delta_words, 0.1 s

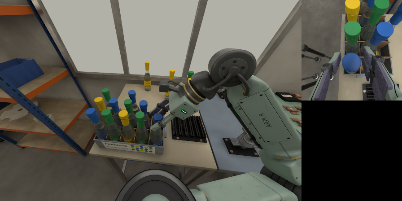R 20 289 217, -57 82 6, 11 1 99, 46. Base. Head 6 42. Camera 512, 0 67 74, 100 0 0

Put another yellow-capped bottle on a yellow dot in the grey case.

R up 4 B500500500 E500500
